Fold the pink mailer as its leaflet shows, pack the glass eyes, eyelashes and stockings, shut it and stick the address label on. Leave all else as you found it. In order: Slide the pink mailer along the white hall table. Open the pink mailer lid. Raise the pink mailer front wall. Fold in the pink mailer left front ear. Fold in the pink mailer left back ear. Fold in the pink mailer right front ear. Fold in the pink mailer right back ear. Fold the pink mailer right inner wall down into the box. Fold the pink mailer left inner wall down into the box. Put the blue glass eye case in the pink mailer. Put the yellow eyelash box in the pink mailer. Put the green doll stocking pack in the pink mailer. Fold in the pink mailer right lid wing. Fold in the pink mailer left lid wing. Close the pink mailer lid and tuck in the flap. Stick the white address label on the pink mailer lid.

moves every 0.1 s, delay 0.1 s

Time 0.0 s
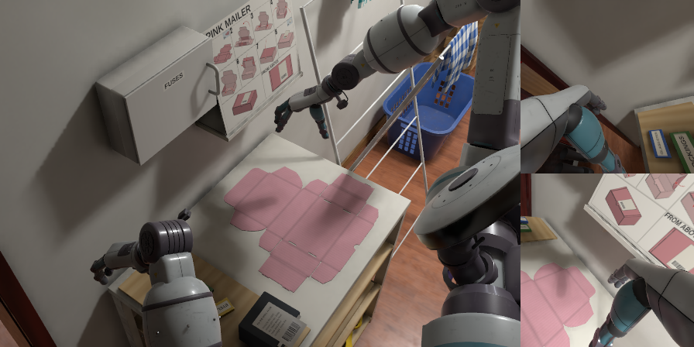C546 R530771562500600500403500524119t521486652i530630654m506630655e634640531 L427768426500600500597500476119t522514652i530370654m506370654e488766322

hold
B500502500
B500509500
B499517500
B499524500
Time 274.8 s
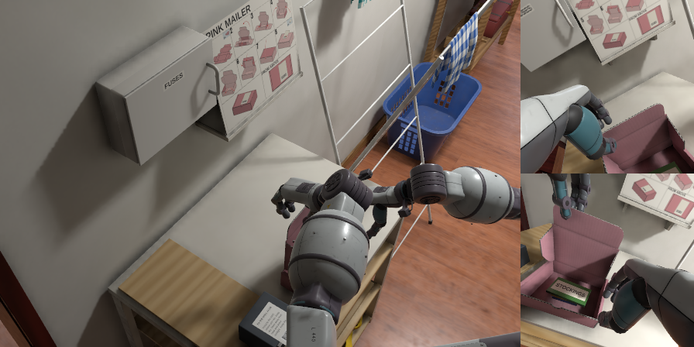C546 R569793488485598486424498565030t521532653i529583655m506583655e704783495 L524762472497599513581510443030t521468653i530417655m506417655e521711335

R489519513490504506500 L516505517505500509500e502512519
R492518510493503504500 L511503512503500506500
R496517504 L505503505501500503500
R500515499
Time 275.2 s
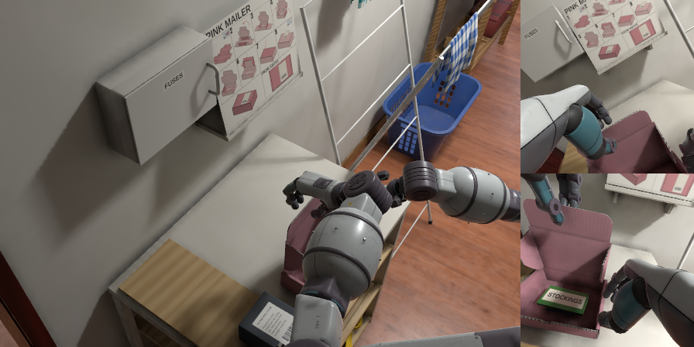C546 R564801494477594473428502570030t521532653i529583655m506583655e707785492 L531763480484597519580524444030t521468653i530417655m506417655e521716343

R503513497500500501500
R503511497
R501511497
hold
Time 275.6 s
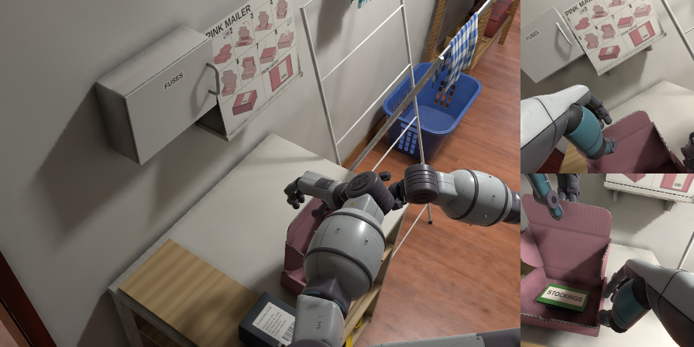C546 R565803493476593473428502570027t523536652i529583655m506583655e709785491 L531763480484597520579525444030t521468653i530417655m506417655e522716344

Rt497496501
Rt496495501
Rt496494501i500501499
hold
Rt495493502
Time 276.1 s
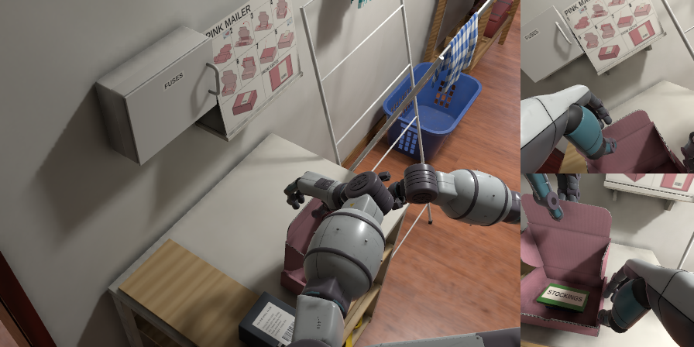C546 R565803493476593472428502570027t523536652i529583655m506583655e709785491 L531763480484597519579524444030t521468653i530417655m506417655e522716344

R499510498
Rt495492502i500500501
Rt494492502
Rt494491501
Lt500498500i500502500m500502500
Rt494490501 Lt500495500i500506500m500505500
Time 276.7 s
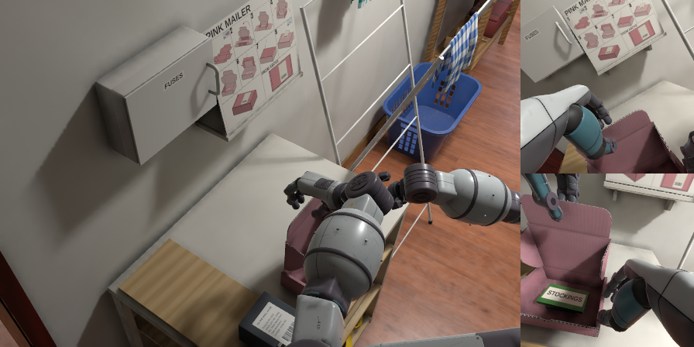C546 R565803493476593472428502570027t523535653i530584655m506583655e708785491 L531763480484597519579524444030t521468653i530417655m506417655e522716344

Rt493490501 Lt500495500m500505500
Rt493489501 Lt500495500i500506500m500505500
L499501500t500495500i500506500m500505500
Rt493489501 Lt500495500i500506500m500505500
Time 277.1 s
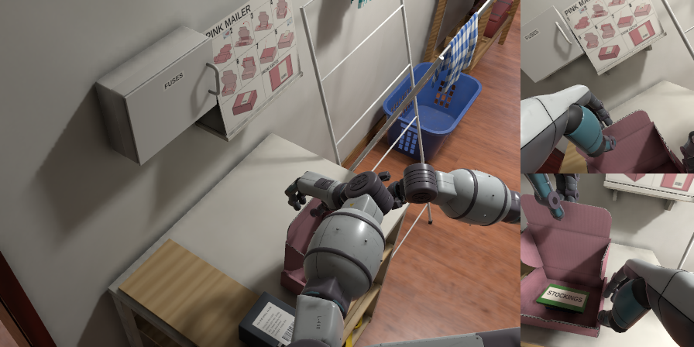C546 R565803493476593472428502570028t523535653i530584655m506583655e708785491 L531763480484597519579524444019t522462653i530423655m506422655e522716344

Lt500495500i500506500m500505500
Rt492488502 L499500501t500495500i500506500m500505500
Lt500495500i500506500m500505500
Lt500495500i500506500m500505500
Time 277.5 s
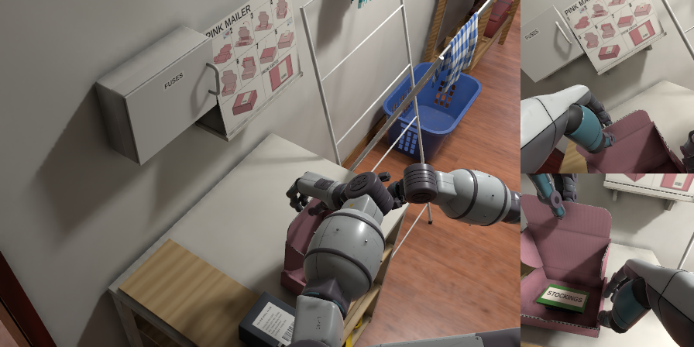C546 R564803493476593472428502570028t522534653i530584655m506583655e708785491 L531763479484597519579524444007t522456653i530430655m506429655e522716344

Lt499495500m500505500
Rt492487501 L501501499502500503500t500495498i500505498m500501499
L503502497505500506500t501486494i499511495m500503497
L507504494508500511500t503477490i499516492m500506496
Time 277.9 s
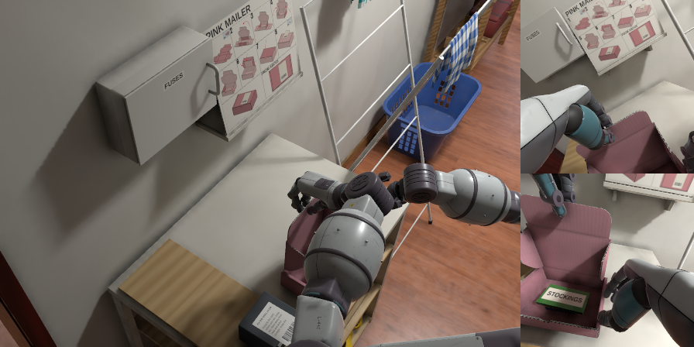C546 R564802494476593472428502570029t522534653i530584655m506583655e708785491 L531763479482596521579526444000t522454654i530434656m506433655e522717343

L511505492510500514500t503475490i499518492m500507496
Rt491487501 L512508491511500516500e508519490
L512510491512500517500t502477491e509520491
Rt491486500 L511513492511500517500e510523492
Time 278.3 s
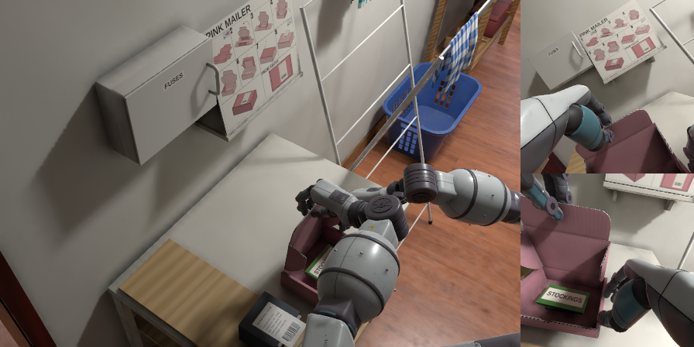C546 R564802494476593472429502570029t522534653i530584655m506583655e708785491 L535764477465587533572548450000t522451652i531434655m506433654e524724339

L510516493510500515500i498519492e511525494
L508520494509500514500e510524496
Rt492485501 L506523496508500512500e510522497
L503525498507500510500e510520499
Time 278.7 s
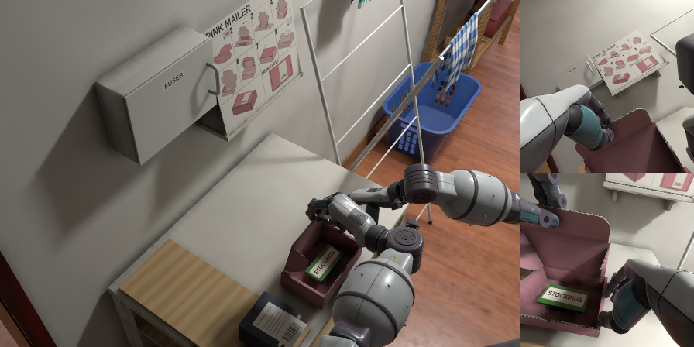C546 R565803493475593472429502570029t521534652i530584655m506583655e708785491 L539766474446570546558571460000t522449652i532432656m506432654e528732336

L501526499506500509500e509518500
L499525500504500508500e508515502
Rt493486502 L499521501503500506500e507512502
L499519501502500503500e505509502
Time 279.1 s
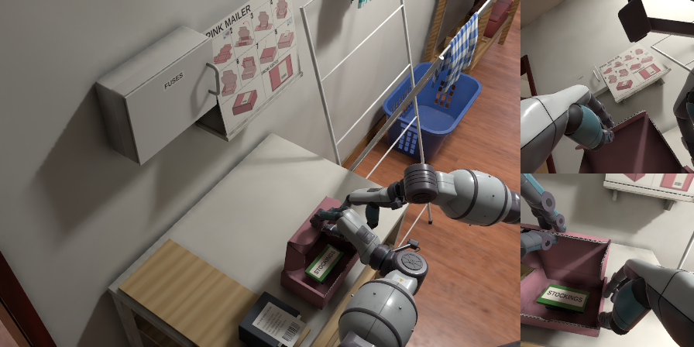C546 R565803493476593472429502570030t520532652i530584655m506583655e708785491 L541773472437557553547582468000t522451653i532433655m506431654e532740336

Rt494487502 L498519501500500501500
hold
hold
L497513502498501497500
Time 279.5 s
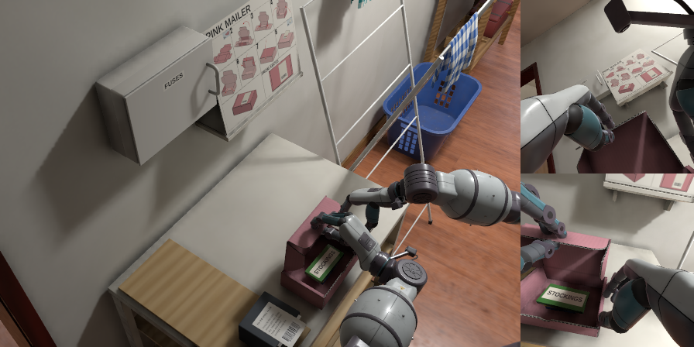C546 R565803493476593472429502570030t521533653i530584655m506583655e708785491 L541775472433550555541587472002t522453653i532432656m506429654e533742337

Rt494486501
L497512502
Lt502481493i497515494m501508498
Rt495486501 L498513501t501493498i499505498m500503499
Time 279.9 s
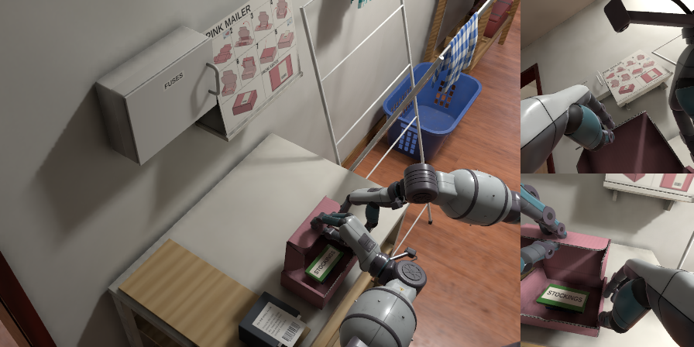C546 R565803493476593472429502570030t521533653i530584655m506583655e708785491 L541775472433549555541587472002t522453653i532432656m506429654e534742337

L499514501497500496500t500501500i501500500m500499500
L499512500i501501500
L500509500t500499499i500502499m500502499
L501507500t500498499i500502499m500502499
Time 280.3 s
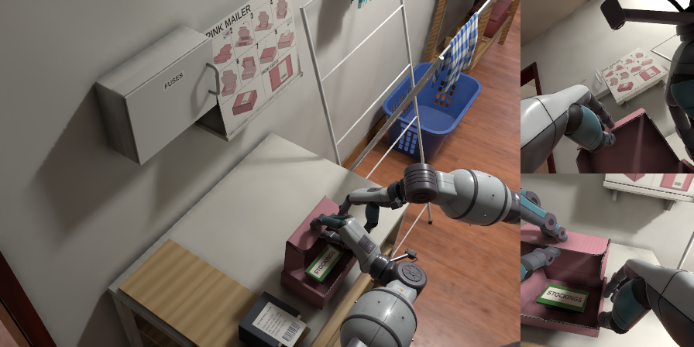C546 R565803494476593472428502570031t521532653i530584655m506583655e708785491 L541778472433551554542586471010t522457654i533428657m506425655e534743337

L501507499t500500499i500500499m500501499
Rt495489502 L501507499t500503499i499495498m500497499
L501507499t500507499i498487499m500493499
L501507499t500511499i498486498m500489499
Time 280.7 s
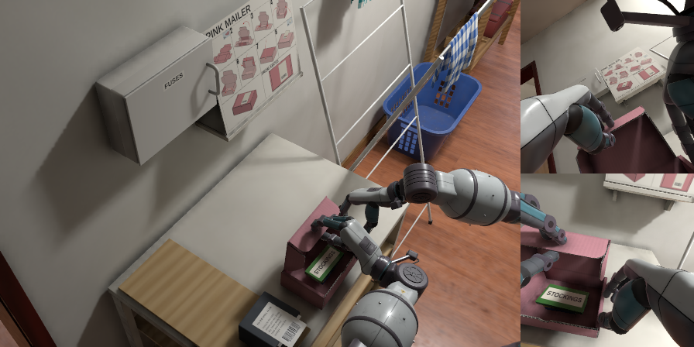C546 R564803494476593473428502570031t521531653i530584655m506583655e708785491 L542779472434552554543586471015t522459653i533425656m505422654e534744336

Rt496490501 L501506499t500509500i498487497m501489499
L502506499i498493497m501493499
L501506499i498497499m501497500
L499507501500500500500i498501500
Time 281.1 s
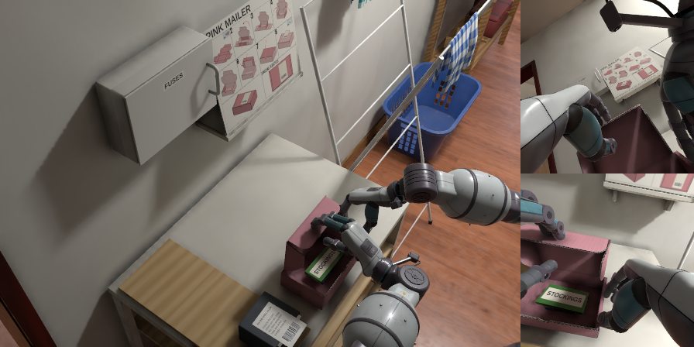C546 R564802494476593472428502570031t521532654i530584655m506583655e708785491 L543780471434552554543585470041t521469653i530409653m506407653e535745336

L496509503501500501500i499504500m500502500
Rt496491500 L494511504501500502500i500505501m500504501e501501504
L492513505501500502500t500499500i500506501m500505501e500501505
L491513506501500501500i500506501m500507501
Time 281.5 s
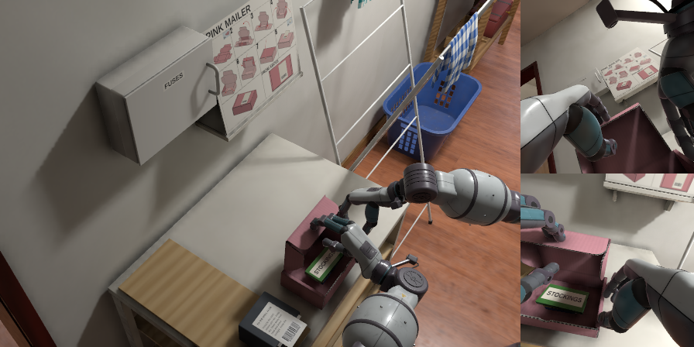C546 R565803494476593472428502570031t521532653i530584655m506583655e708785491 L542782472433550555541587472042t521470653i528409653m506405654e536746337

L491514506501500501500i501507500m500507499
Rt496491501 L490513506501500501500i501507500m500510499
Rt497492501 L489515507500501501500i501508499m500512498
L489516507500501500500i501510499m500514497
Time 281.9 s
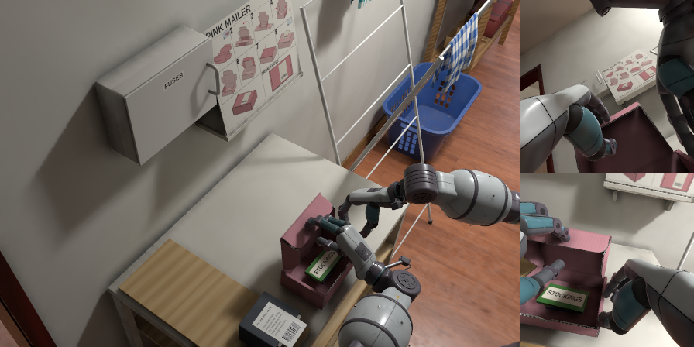C546 R565803493476593473428502570030t521533653i530584655m506583655e708785491 L539784474431544557537590475043t521469653i529409655m506403656e536747339

L491517506499500499500i501513498m500517496
L493516504i501515498m500519495
Rt497491502 Li500518498m500521495
L496515502497500497500i500519497m500522494
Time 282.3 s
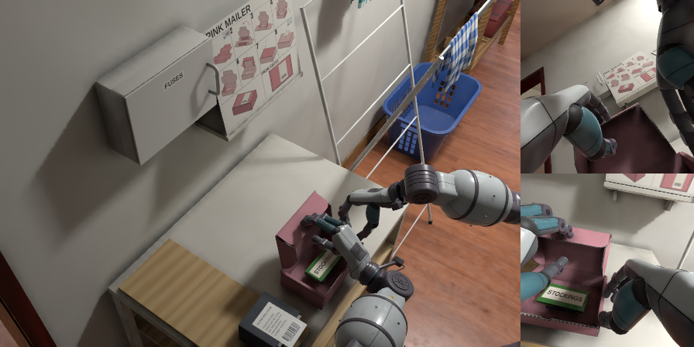C546 R565803493476593473428502570029t521533652i530584655m506583655e708785491 L537785476429540558534591477045t521469653i530406655m506402657e537748340

Rt499497501i500498499m500499499 Li500521497m500524493
Rt499497501i500499500m501500500 Li500522496m500525492
Rm500501500 Li500524496m500526492
Ri500501500m500501500 Li500524495m500527491
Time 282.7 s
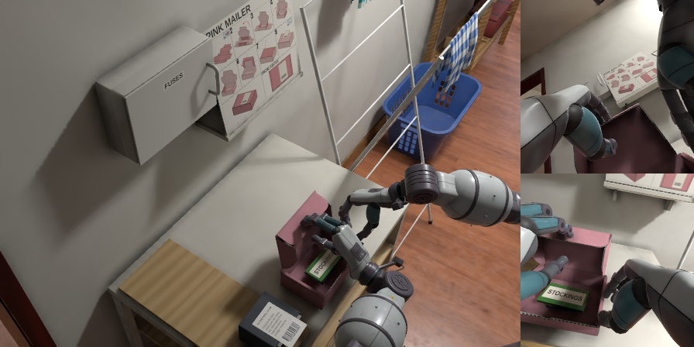C546 R565803493476593473428502570027t522535652i530582654m506583654e709785491 L537784476429540558533592478043t521469653i530408656m506404656e537748340

Rt498495502 Li500524495m500527491
Li500524494m500527490
Rt498494502 L496519503i500524494m500527490
Rt498493501 Lm500527490
